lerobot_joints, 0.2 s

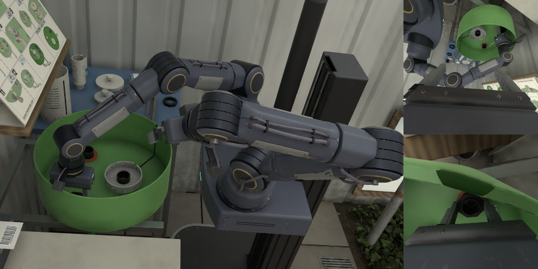R joints -42 84 -23 47 8 62 126, 546 149 801, 0 0 -100, 100 -6 0, 55. L joints -36 -33 -34 106 1 85 -68, 274 272 1182, 26 -63 -73, 93 38 0, 110. Torso joints 505. Base. Camera 307 965 1749, -9 -77 -63, -99 1 13
{"right_j1.pos": -42.3, "right_j2.pos": 83.7, "right_j3.pos": -23.4, "right_j4.pos": 47.2, "right_j5.pos": 8.3, "right_j6.pos": 62.2, "right_j7.pos": 126.0, "right_grip.pos": 50, "left_j1.pos": -35.6, "left_j2.pos": -33.3, "left_j3.pos": -34.4, "left_j4.pos": 106.5, "left_j5.pos": 1.1, "left_j6.pos": 85.1, "left_j7.pos": -67.5, "left_grip.pos": 100, "t1.pos": 505.3, "forward.pos": 0.0, "left.pos": 0.0, "turn_left.pos": 0.0}

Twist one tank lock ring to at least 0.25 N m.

{"right_j1.pos": -42.2, "right_j2.pos": 83.4, "right_j3.pos": -23.5, "right_j4.pos": 47.0, "right_j5.pos": 8.3, "right_j6.pos": 62.7, "right_j7.pos": 125.9, "right_grip.pos": 62, "left_j1.pos": -35.6, "left_j2.pos": -33.3, "left_j3.pos": -34.6, "left_j4.pos": 106.5, "left_j5.pos": 1.1, "left_j6.pos": 85.0, "left_j7.pos": -67.6, "left_grip.pos": 100, "t1.pos": 505.6, "forward.pos": -0.2, "left.pos": -0.2, "turn_left.pos": 0.0}
